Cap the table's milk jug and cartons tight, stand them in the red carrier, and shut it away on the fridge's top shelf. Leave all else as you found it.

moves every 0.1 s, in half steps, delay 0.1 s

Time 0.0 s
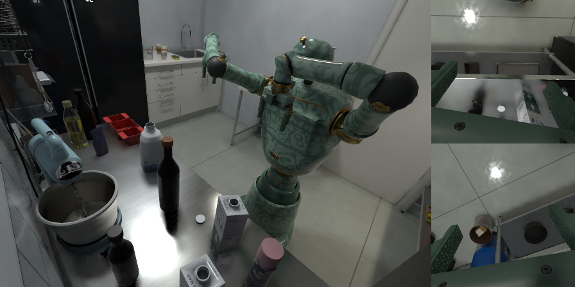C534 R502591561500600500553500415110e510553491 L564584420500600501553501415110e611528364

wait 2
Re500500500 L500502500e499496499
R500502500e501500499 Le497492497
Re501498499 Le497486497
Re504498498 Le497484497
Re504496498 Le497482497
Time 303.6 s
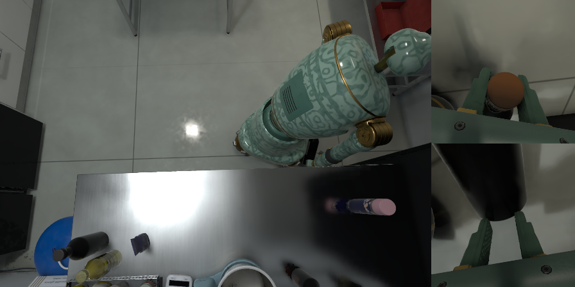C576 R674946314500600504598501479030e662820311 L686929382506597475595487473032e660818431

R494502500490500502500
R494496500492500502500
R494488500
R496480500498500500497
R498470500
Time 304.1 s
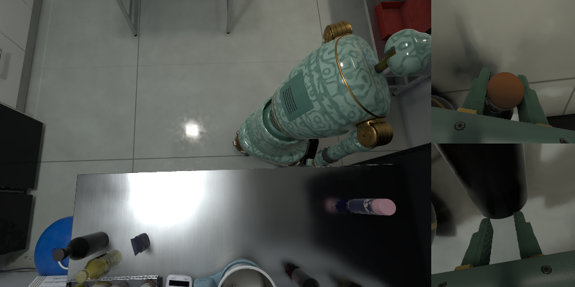C576 R673944314499600500598501478027e657819311 L686930382506597475595487473032e660818432

R500448502500500500497e426478472 L500496498502498498500
R500426502 L502494498
R504408506500500500497 L502488502506498498500
R508400510 L504482504508498498500
R510398512500500500497e428464492 L506476508510500496500
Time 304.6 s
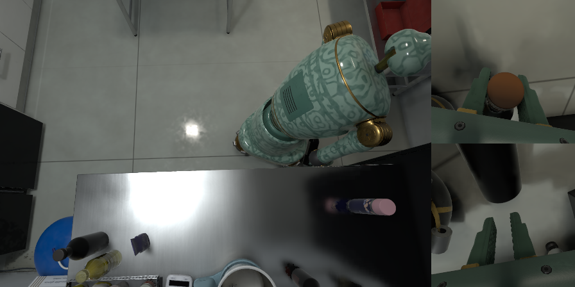C576 R674924315499600499598501479019e633811306 L687928382506597478595488473032e659818433

R510402512e442466494 L508472510512502496500
R510406514500500500497e450468500 L508464512516502496500
R508416514e460474506 L508462512518502496500
R504438510500500500497e472482506 L508462514518502496500
R502462504 L508464514518504496500
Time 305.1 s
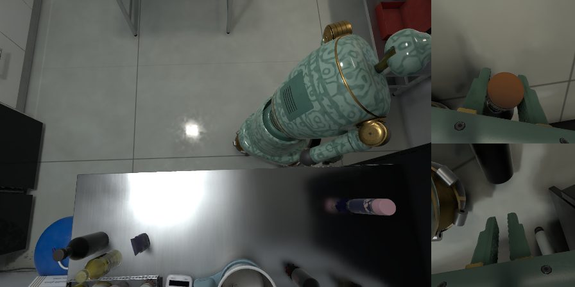C576 R677902318499600499598501479010e620804306 L689919385510599492594489469032e656819438

R502482502500500500497 L510464514520504494500
L512466514518504494500
R500500502500500500497 L514466516518504496500
L514468516518506496500
L512470514518506494500
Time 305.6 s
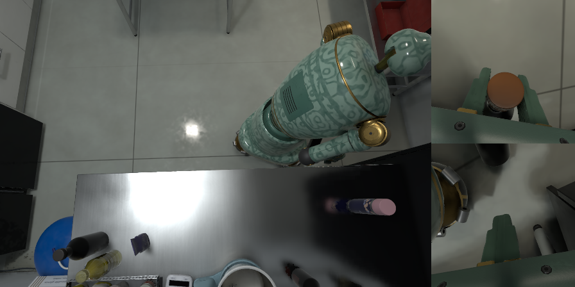C576 R677899319499600499598501479000e620803306 L692911389513599507593490464032e655819439

L512470514518506494500
L514472516520506494500
L514474516520506494500
L514474516518506494500
L516476518520504494500
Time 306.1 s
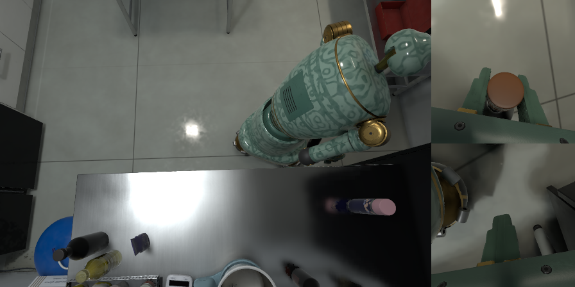C576 R677899319499600499598501479000e620803306 L696904393520595524590492456032e654819437

L516478516520506494500
L516480516518508492500
L514480516520512492500
L516482516520514490500
L516484518520518490500
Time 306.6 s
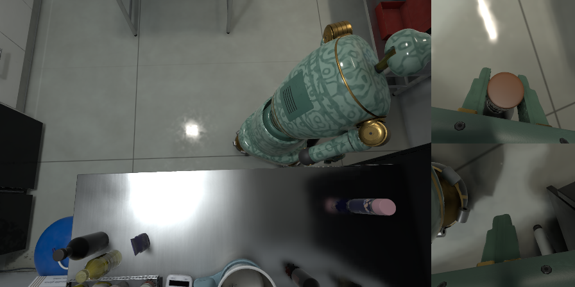C576 R677899319499600499598501479000e620803306 L700899397527589536586494449032e655819435

L516482518520520490500e510498508
L514476518520522490500
L514472518520524490500
L510468516516526490500
L508462514514526490500
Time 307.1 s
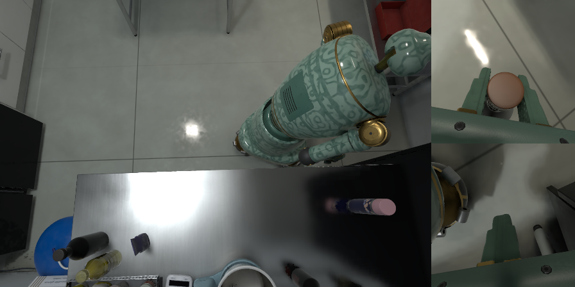C576 R677899319499600499598501479000e620803306 L704894402545578544572498430032e656819438

L508458516514528488500
L508458518514530484500
L508456518514530484500
L504454516510530488500
L500454514506530494500
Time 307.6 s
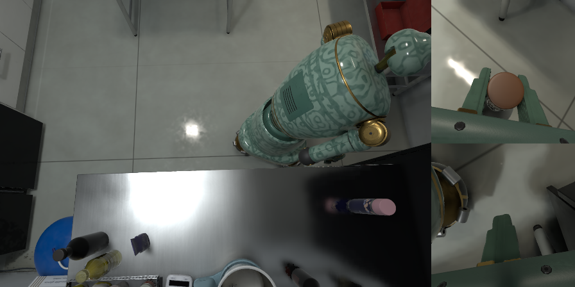C576 R677899319499600499598501479000e620803306 L706885406563567539553500415032e655818447

L496452512502532498500
L496450512500532498500e520476570
L494450512500532498500
L494450512500530498500
L494450512502530500500
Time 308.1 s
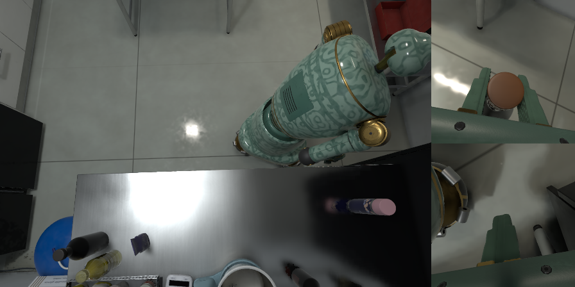C576 R677899319499600499598501479000e620803306 L705872410574565518524500403032e660812468

L494452510500528500500
L494452512500528500500
L494454510500526498500
L494456510500524498500
L494458510500522498500
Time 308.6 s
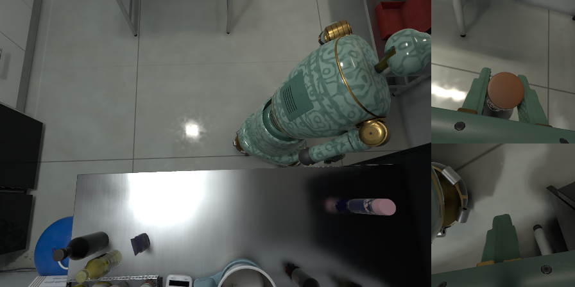C576 R677899319499600499598501479000e620803306 L704861413576566500499500400032e664802482

L494460510500522500500
L494464508500520500500e518464534
L494468506500516500500e516468528
L496472506500514498500
L496476506500510498500
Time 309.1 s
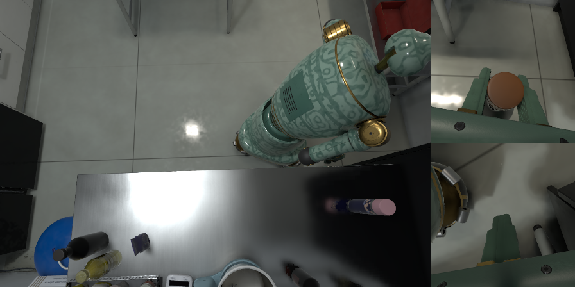C576 R677899319499600499598501479000e620803306 L703854415574566488484500401032e667795489

L496482502500508500500
L496488502
L498490502
hold
L498494498
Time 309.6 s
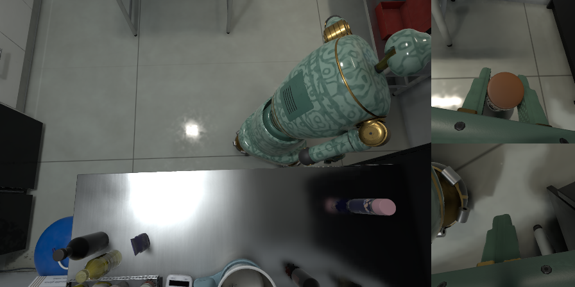C576 R677899319499600499598501479000e620803306 L703851415574566485479500402032e668791492

hold
hold
hold
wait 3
L498492500
hold
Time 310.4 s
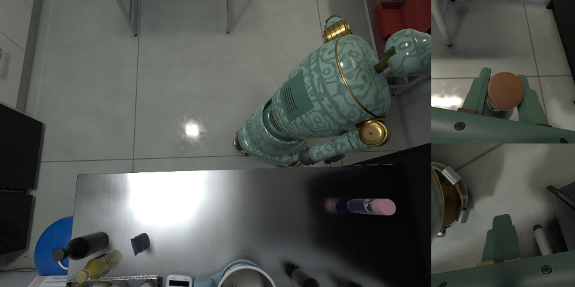C576 R677899319499600499598501479000e620803306 L703851415574566485479500402032e668791492

hold
hold
hold
hold
B498501498
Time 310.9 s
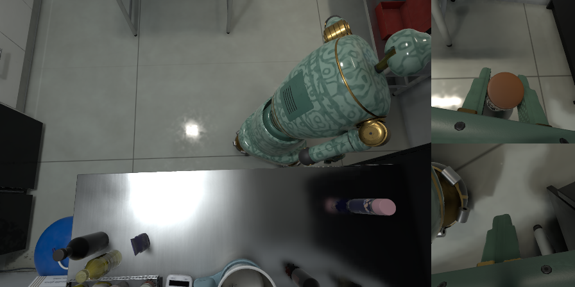C576 R677899319499600499598501479000e620803306 L703851415574566485479500402032e668791492

B497502496
R498498502 B495503495
B494504494
B493504493
B493504492
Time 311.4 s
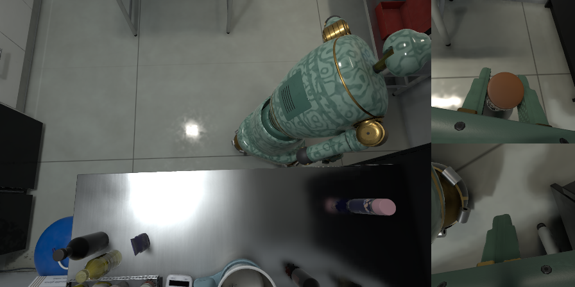C576 R674899319499600499597501477000e617803307 L701851415573566483478500403032e668791492

B492505491
B491506491
B491506490
B491505490
B491505490
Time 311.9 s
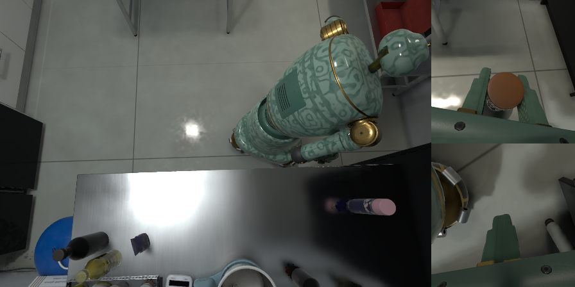C576 R667899318499600499597501474000e610803308 L698851413573566481474500403032e667791492

B491505491
B491505491
B492505492
B493504493
B494504494
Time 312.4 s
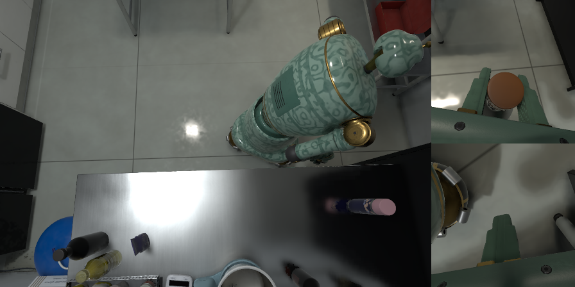C576 R661899318499600499596501471000e603803310 L694851412572566479471500404032e666791491

B495503495
B497502496
B498501498
hold
B499501499
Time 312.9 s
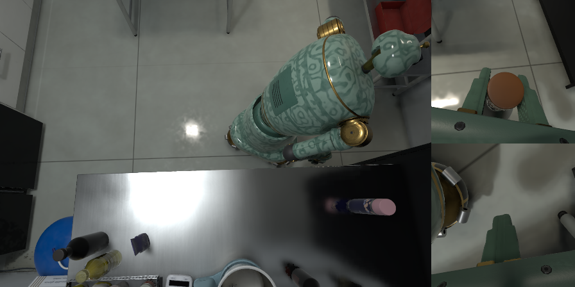C576 R658899318499600499595501470000e600803311 L693851411572566478470500405032e665791491

B498501498
B497502496
B495503495
R500500500 B494504494
B493504493
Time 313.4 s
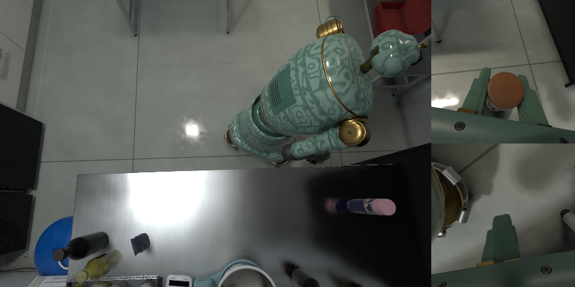C576 R655899318499600499595501468000e598803311 L692851411572566477469500405032e665791491

B493504491
B492505491
B491505491
B490506490
B491506490
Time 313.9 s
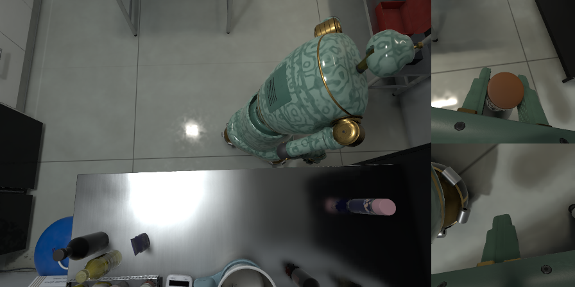C576 R649900318499600499594501465000e590803314 L688851410571566474466500406032e664791491

B491506490
B491505491
B491505491
B493504492
B494504493
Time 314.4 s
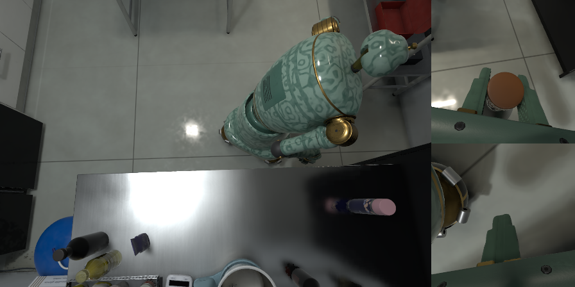C576 R642900318499600500593501462000e584803316 L685851409570566472463500407032e664791491

B495503495
B496502496
B497502497
hold
B499501499
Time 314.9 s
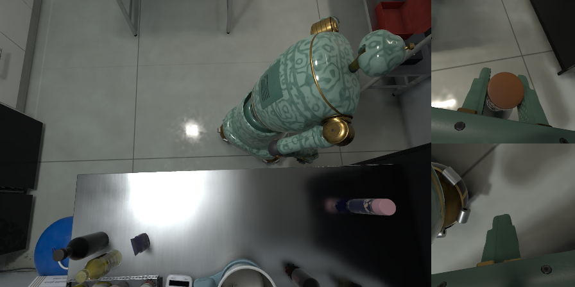C576 R639900319499600499592501461000e581803317 L683851408570566471461500408032e663791491

B499500498
B497501497
B496502496
B495504495
B494504493
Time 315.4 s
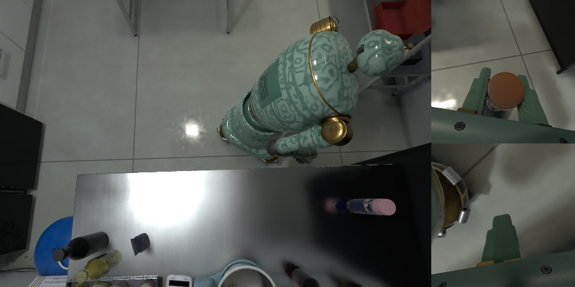C576 R637900319499600500591501460000e578803318 L682851408569566470460500408032e663791490

B492504492
L498494500 B492505491
B491506491
B491506491
B491505490
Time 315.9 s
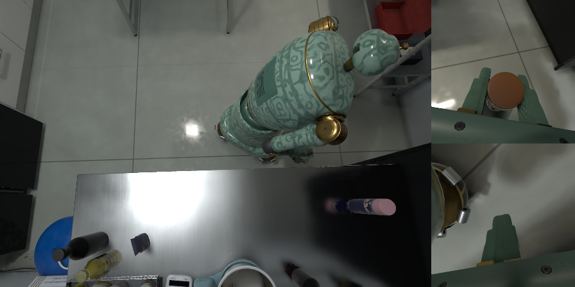C576 R631900320499600500590501457000e574803320 L679851408568566468458500409032e662791490

B491505490
B491505491
B491505491
B492505492
B494504493
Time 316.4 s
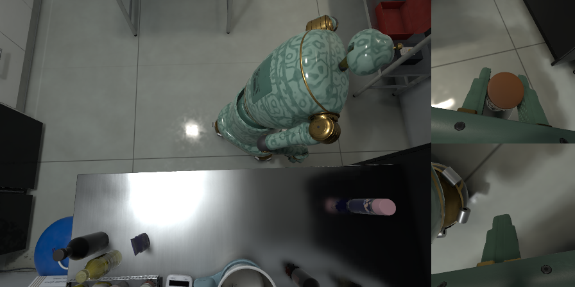C576 R625900320499600500589501454000e567803323 L675851407567566466455500411032e661791490

B495503494
B496503495
B497502496
B498501498
hold
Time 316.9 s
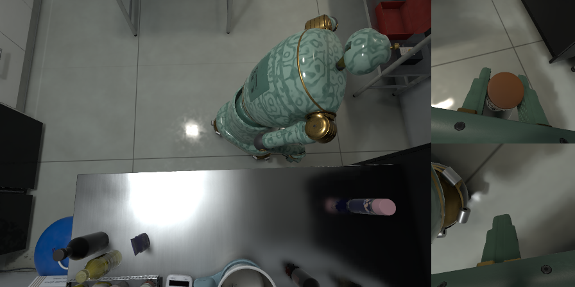C576 R621899321499600500588501452000e563803325 L673851406567566465453500412032e661791490

B498501498
B496503496
B493504493
B492504492
B492505492
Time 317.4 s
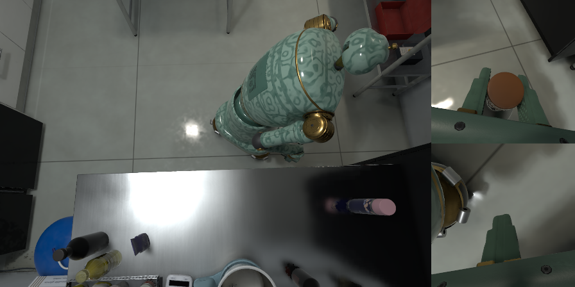C576 R618900322499600500587501451000e561803326 L671851406566566464452500412032e660791490

B493505492
B494504493
B495502495
hold
hold
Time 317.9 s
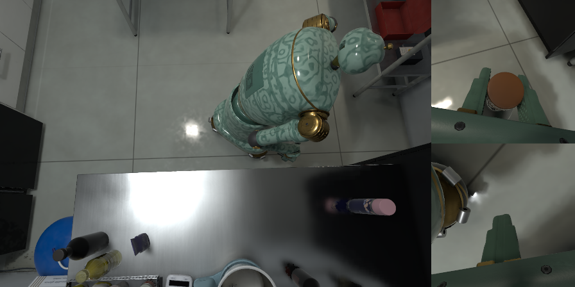C576 R614900322499600500586501449000e556803329 L669851406565566462450500414032e660791490

hold
R500498500
R500494500 L498488500e492496504
R502488500e498492500 L498482500e482490510
R502480500e498486500 L498472500e476482512
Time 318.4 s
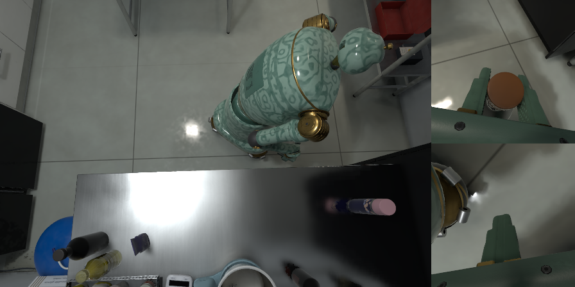C576 R614899322499600500586501449000e555803329 L669850406565566462450500414032e659791490

R500474500500500498500e496480502 L498468502e476474510
R500468500e494474502 L500462502500500498500e478466508
R500460500e494470502 L498456500e476458508
R500454500e494466502 L498448500e474452508
R500448500e492464504 L496442500e476450510
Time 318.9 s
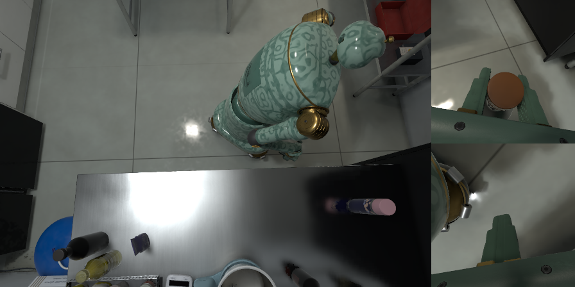C576 R614890322500600500586500449000e554798329 L669842406566565462450501414032e653784492

R500444500e490464506 L498438500e478452510
R502448500e492466506 L498444500e480452508
R498454500e494466504 L498448500498500498500e482452506
R498458500e496466504 L498452502e482452504
R498458500e496466502 L500450500e484452504
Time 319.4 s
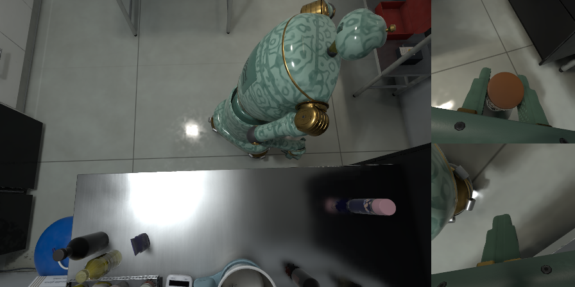C576 R615877322500600500586500449000e552788330 L669829406566565462450500414032e648772494

R500456500e496466502 L498452500e484452502
R500454498e496464502 L498450500e484452502
R500456500e496464502 L498450502e484450502
R500458500e496464502 L496452502e486452502
R500458500e496464502 L496452500e486452502
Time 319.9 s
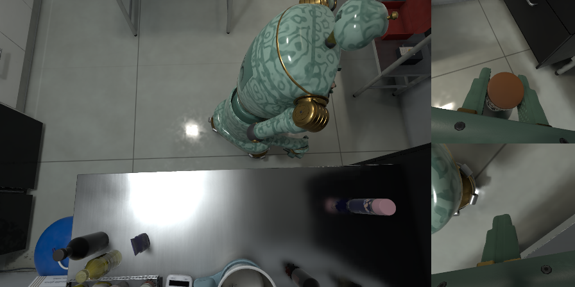C576 R615865322500600500586500449000e551778331 L669816406566565462450500414032e643757494

R498458500e496464502 L498452500e486452500
R498454500e496462504 L498450500e486452502
R500454500e496464504 L498450500e486452502
R500456500e496462502 L498450500e486452500
R500458500e498462500 L498452500e486452500
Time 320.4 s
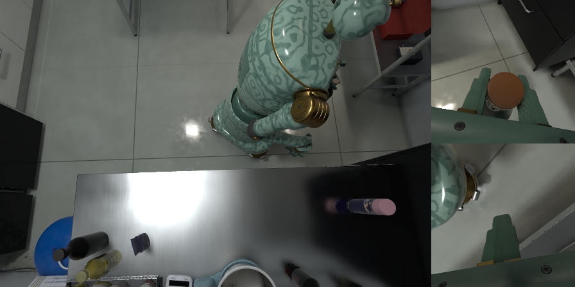C576 R615855322500600500586500449000e550770331 L669806406566565462450500414032e640747494

R498456500e496462502 L498452502e486452502
R500454500e496462504 L496450500e488452502
R498456500e496462502 L496452500e488452502
R500458500e498462500 L498454500e488454500
R498458500e498462500 L500452500e488452500
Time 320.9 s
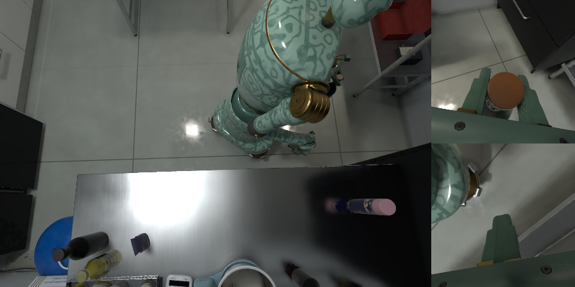C576 R615844322500600500586500449000e549760332 L669795406566565462450500414032e637735494

R498456500e498462502 L498448500e488452502
R498456500e498462504 L496450500e488454502
R498456500e498462502 L496454500e488454500
R498456500e498462502 L498454502e488454500
R500458500e498460500 L498452500e488452500
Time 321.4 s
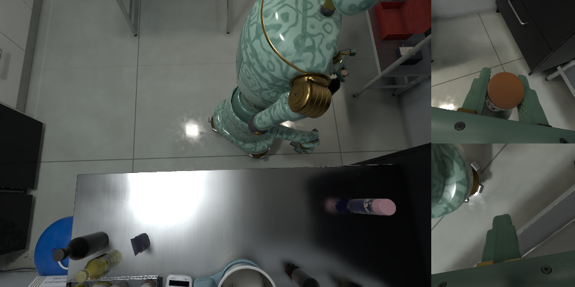C576 R614832322500600500586500449000e549748332 L669783406566565462450500414032e634721494

R500458500e500460500 L498450500e488452500
R500456500e500460500 L498452500e490452500
R498452500e498460502 L498448502e490452502
R498454500e498460502 L496450502e488454502
R498458500e500460500 L496452500e488456500
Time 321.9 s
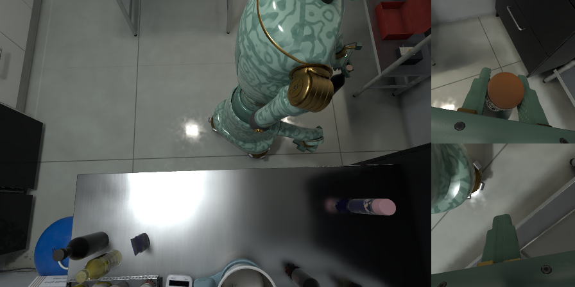C576 R614821322500600500586500449000e549740332 L669772406566565462450501414032e632711494

R498460500e500460500 L498454500e490456500
R498458500e500460500 L500452500500500500500e490454500
R498456500e500460502 L498454502e490456502
R498458500e500460502 L496454500e490456500
R498456500e500460500 L496452500e490456502
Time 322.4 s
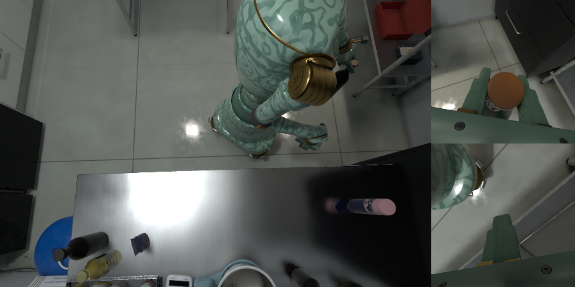C576 R614811322500600500586500449000e548729333 L669762406566565462450500414032e629700493

R498458500e500460500 L498452500e488458502
R498462500500500502500e502460498 L498456500e488460500
R498468500e506460496 L498464500500500500500e488462498
R500474500e504468496 L498472500e490470500
R500482500e500480500 L498478500e492484500
